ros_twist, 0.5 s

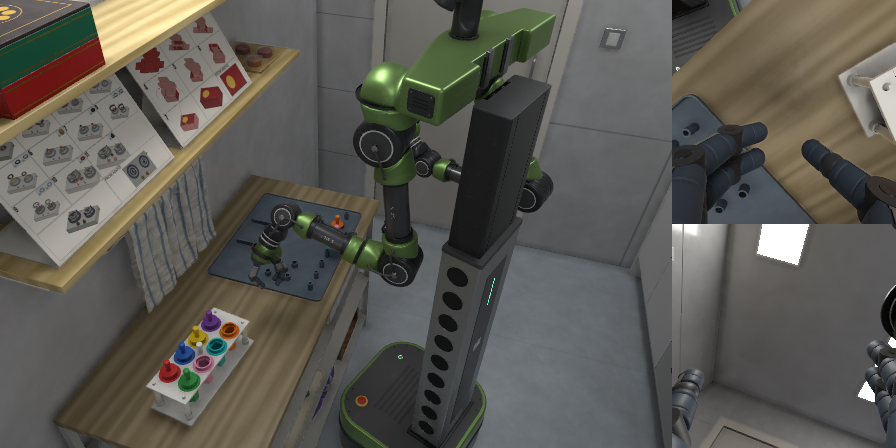R 303 -222 1352, 19 -1 98, -98 1 19, 126, tips 0 -75 146, 12 74 147, -12 74 147. L 364 357 943, -2 0 -100, 39 92 0, 28, tips 0 23 146, 12 -22 147, -12 -22 146. Base. Camera -518 1155 2122, 48 -61 -63, -78 -63 1

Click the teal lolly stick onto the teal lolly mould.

right_twist: {linear: {x: 0.000, y: 0.000, z: 0.000}, angular: {x: 0.00, y: 0.00, z: 0.00}}
right_gripper: {position: 0.126}
right_thumb: {thumb_x: 0.000, thumb_y: 0.000, thumb_z: 0.000}
right_index: {index_x: 0.000, index_y: 0.000, index_z: 0.000}
right_middle: {middle_x: 0.000, middle_y: 0.000, middle_z: 0.000}
left_twist: {linear: {x: 0.029, y: -0.240, z: -0.025}, angular: {x: 0.00, y: -0.02, z: -0.57}}
left_gripper: {position: 0.028}
left_thumb: {thumb_x: 0.000, thumb_y: 0.000, thumb_z: 0.000}
left_index: {index_x: 0.000, index_y: 0.000, index_z: 0.000}
left_middle: {middle_x: 0.000, middle_y: 0.000, middle_z: 0.000}
cmd_vel: {linear: {x: 0.000, y: 0.000}, angular: {z: 0.000}}
